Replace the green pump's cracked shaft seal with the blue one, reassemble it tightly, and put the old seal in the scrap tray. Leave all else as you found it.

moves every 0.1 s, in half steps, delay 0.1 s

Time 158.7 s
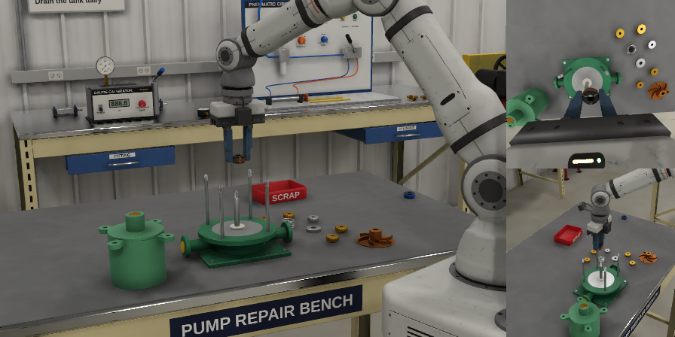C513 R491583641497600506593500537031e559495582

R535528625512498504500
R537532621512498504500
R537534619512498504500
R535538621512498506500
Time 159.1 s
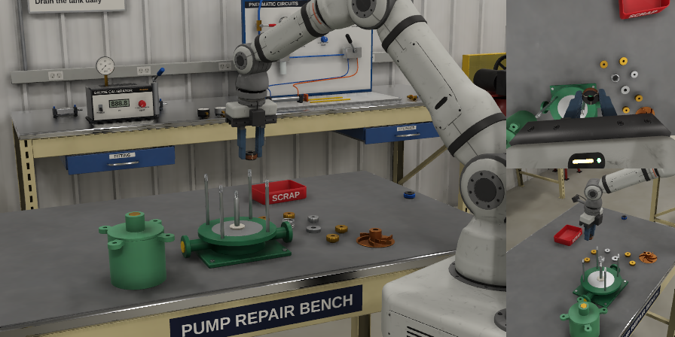C513 R497588664495599513592500538031e559501591

R535538619512498506500
R535538619512498506500
R533538619512498504500
R533538621512498504500
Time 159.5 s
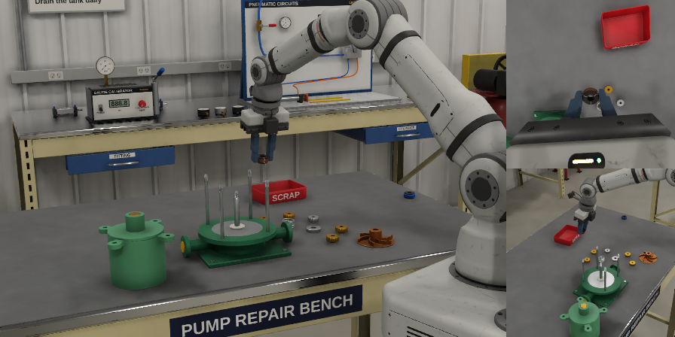C513 R504596689491598520592500540031e560511605

R535538621512498504500
R535538619512498506500
R533542615512498506500
R528552601512498506500
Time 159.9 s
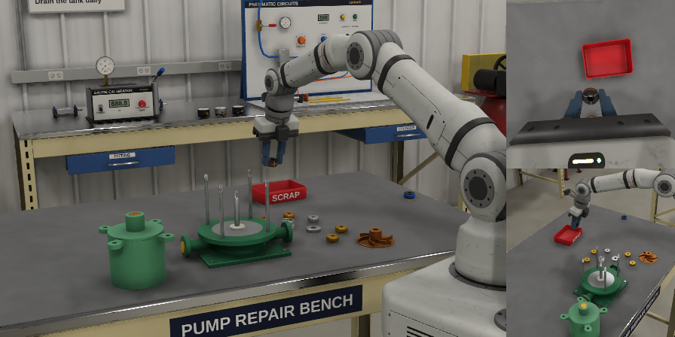C513 R511604715488595527591500541031e562528619

R521564581512498506500
R512562550510500504500
R503550522506500502500
R500526504
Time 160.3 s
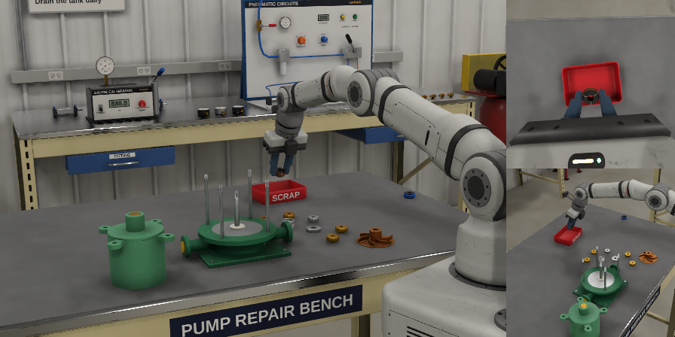C513 R515617732484592535591500542031e564549629

hold
hold
hold
R500520500
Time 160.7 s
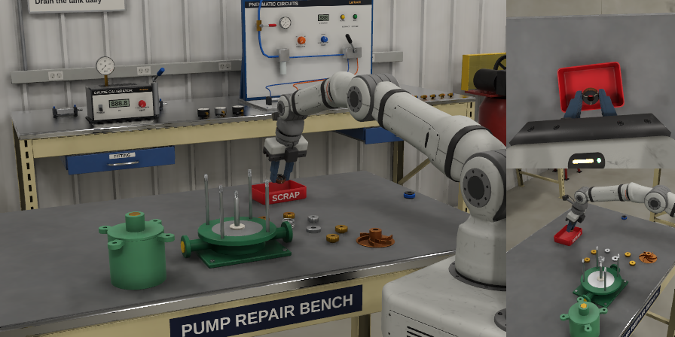C513 R515619733484592535591500542031e564549629

R500538500
R500548500
R500542498
R500532498
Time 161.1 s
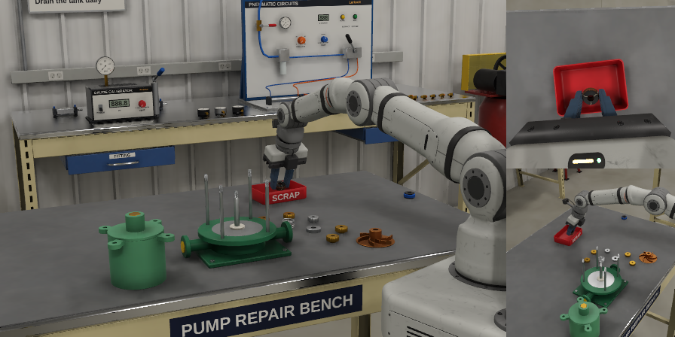C513 R515626733484592535591500542031e564552630

R500520500
R500510500
hold
hold
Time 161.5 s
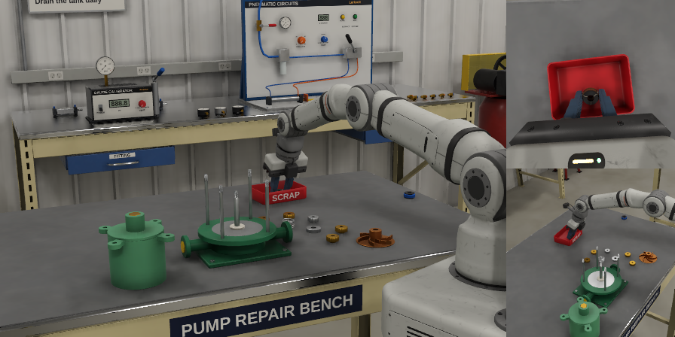C513 R515630733484592535591500542031e563555630

R500500500
hold
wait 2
R500500500500500500517
hold
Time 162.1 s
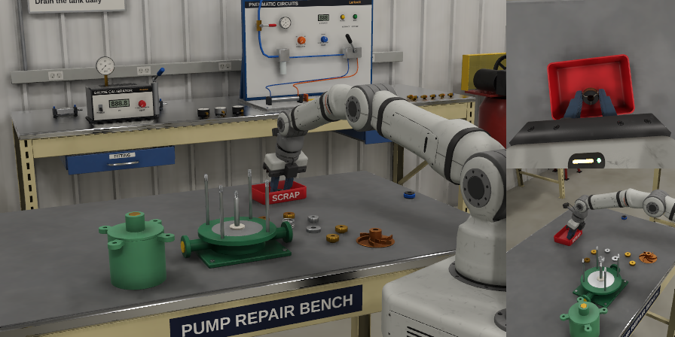C513 R515630733484592535591500542031e563555630

hold
hold
hold
R500484500
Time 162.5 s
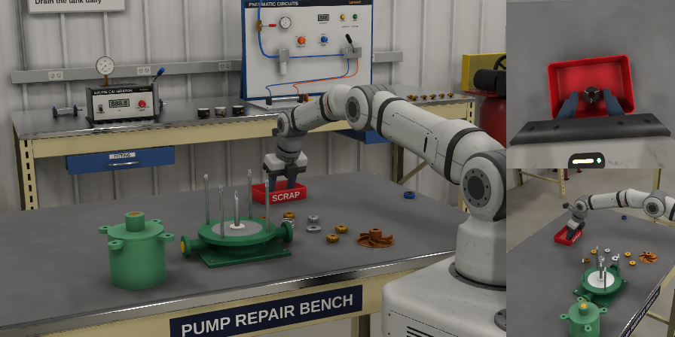C513 R515631733484592535591500542048e563555630

R502462498
R506438498498502500500
R514422497496506498500
R546430496492510496500
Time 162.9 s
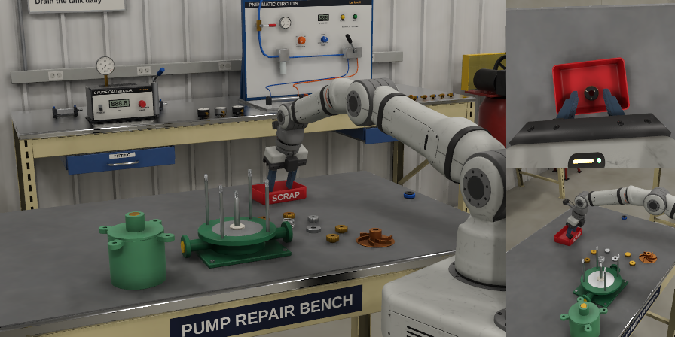C513 R515624732484592535591500542048e564551630

R586450495488514494500
R618474493486516497500
R628490493486516497500
R628498491486514497500
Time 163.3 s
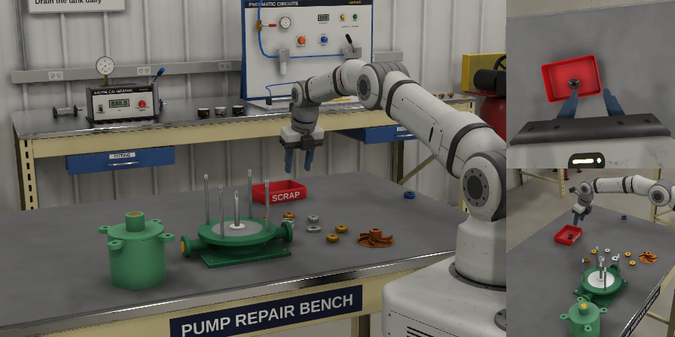C513 R534613732490596528595500532048e574539630

R628500491486514497500
R630500491488514496500
R630500491488514496500
R630500491486516497500
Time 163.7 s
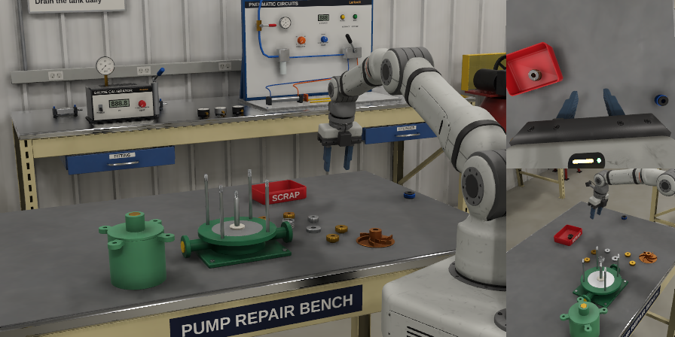C513 R558613731495598521597501523048e583535631

R628500491486516497500
R628504491486514497500
R628504491486514499500
R610526492486516499500
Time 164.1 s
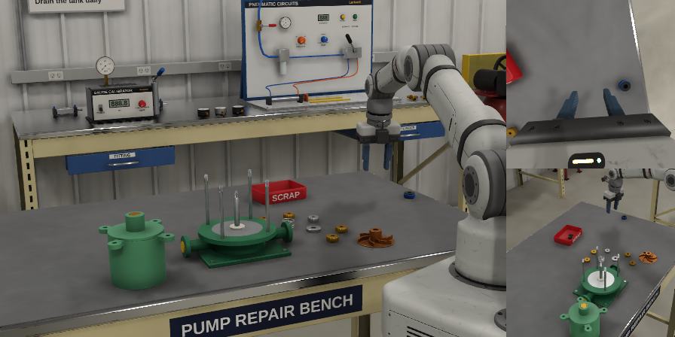C513 R585613730498599511599500512048e596535633

R586554493486516499500
R550566494488512498500
R522558497492508498500
R506534498
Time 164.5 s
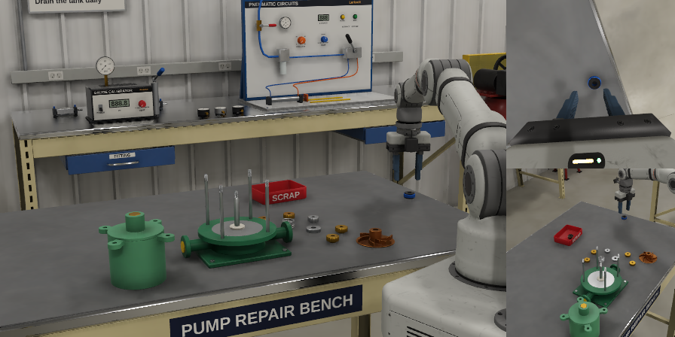C513 R604622728500600501600500502048e605544637

R500514498500502500500
hold
R500500500
hold
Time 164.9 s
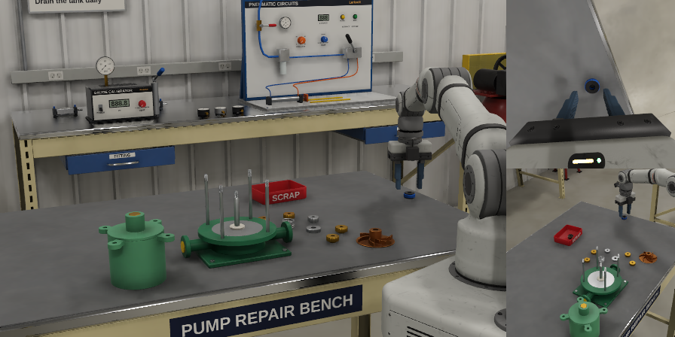C513 R605626728500600500600500500048e605548638

hold
hold
R504510508
R509522514
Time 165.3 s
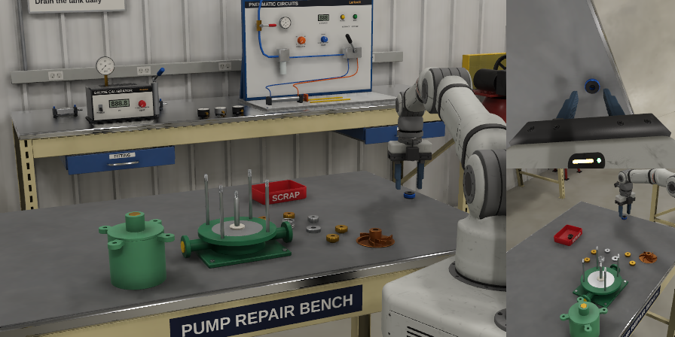C513 R604627728500600500600500500048e605548638

R506532512
R502528506
R500516500
hold
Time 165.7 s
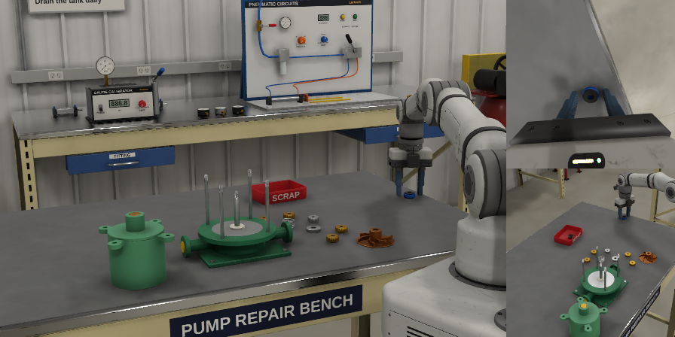C513 R605632730500600500600500500048e606555639

R500500500
R500500500500500500472
hold
hold
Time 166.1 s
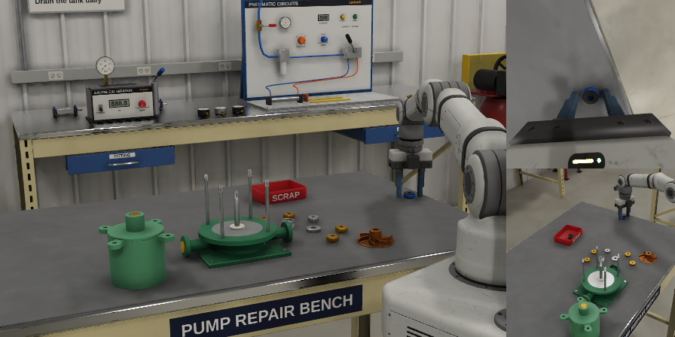C513 R606633730500600500600500500043e606555639

hold
hold
hold
hold
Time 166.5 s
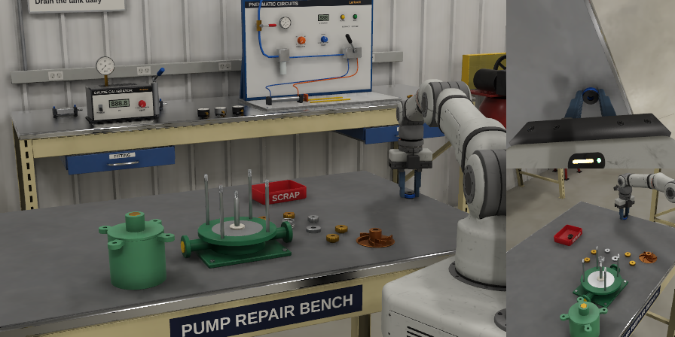C513 R606633731500600500600500500029e606555639

hold
R498474498
R492450492500498500500
R469430475500494500500
R444430454500492500500
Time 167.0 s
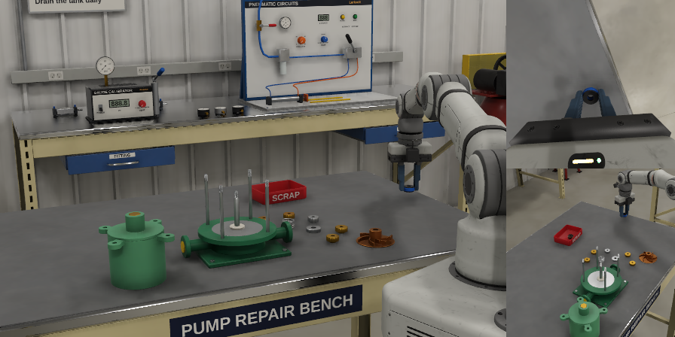C513 R604626729500600500600500501029e605551639

R421438435500492500500
R409454424498492500500
R405464420498492500500
R403466420498492500500
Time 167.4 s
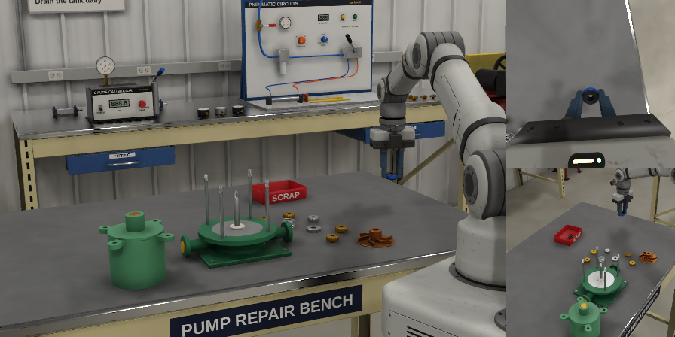C513 R588615715500600500600500507029e598528629

R403464420500492500500
R403464420500492500500
R403466420498492500500
R403466420498492502500
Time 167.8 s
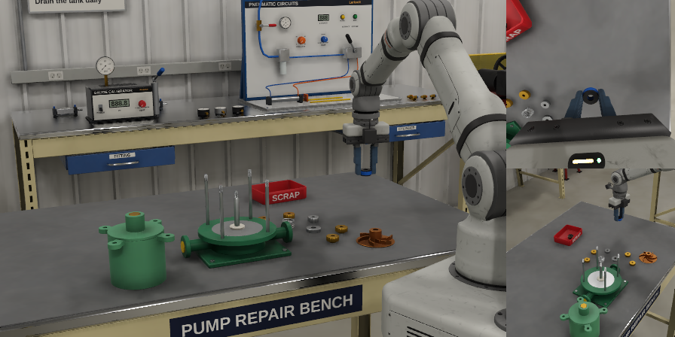C513 R568608698501600501599499512029e588511617

R403466420498492502500
R405466420500492500500
R405466420500492500500
R403466420498492500500
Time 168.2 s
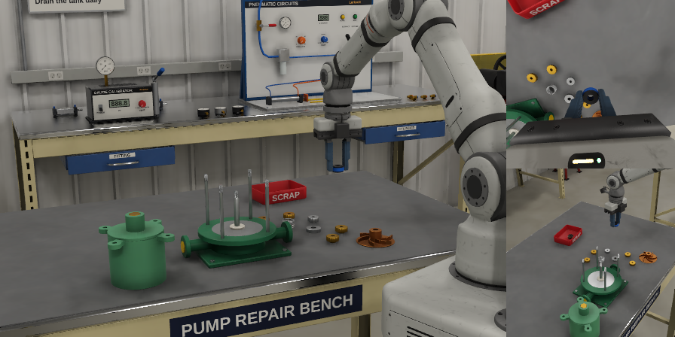C513 R548601680500600501598499518029e580501605

R403466422498494500500
R403466422498494500500
R403466420500492502500
R403464420500492502500
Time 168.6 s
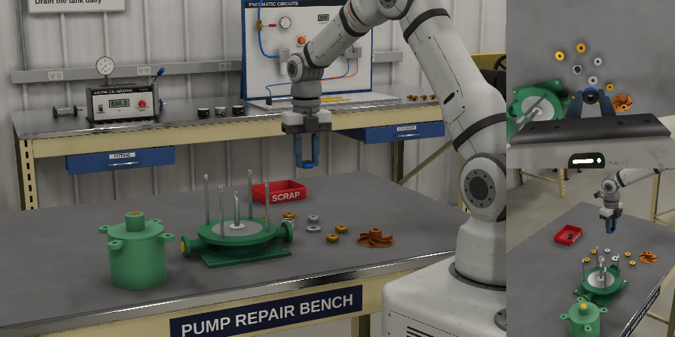C513 R528594663501600500597499523029e573496594

R405466420500492500500
R403470420498492500500
R403476420498492500500
R403480420500492502500
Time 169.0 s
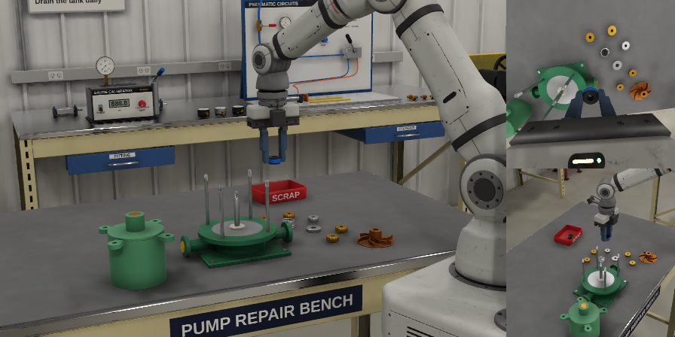C513 R507587645501600500596499529029e567492584

R407498424500492502500
R419518431498492500500
R448544458498494500500
R477560483500496502500
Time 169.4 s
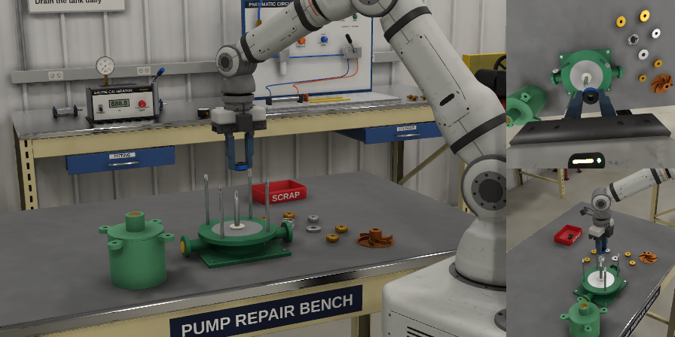C513 R489590629501600500594499535029e557495578

R498558498500498502500
R502544500
R500538500
R500538500
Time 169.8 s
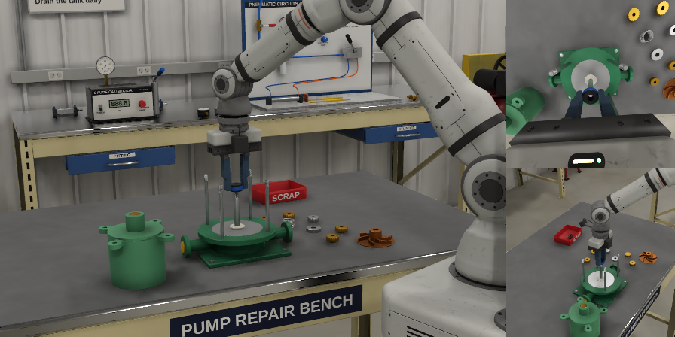C513 R488599629500600500593500536029e554497580

R500544500
R502554500
R502562500
R500564500
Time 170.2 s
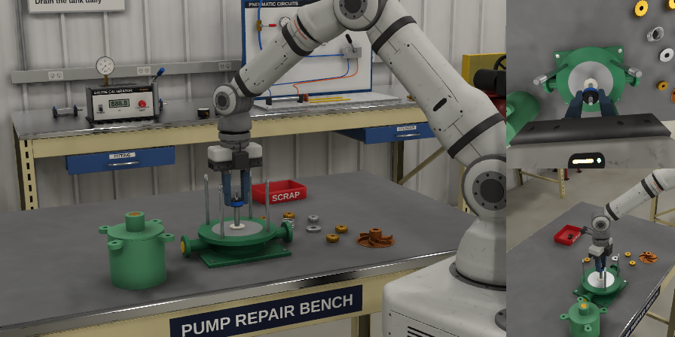C513 R488610629500600500593500536029e551501582

R500554500
R502540498
R502530498
R500524500
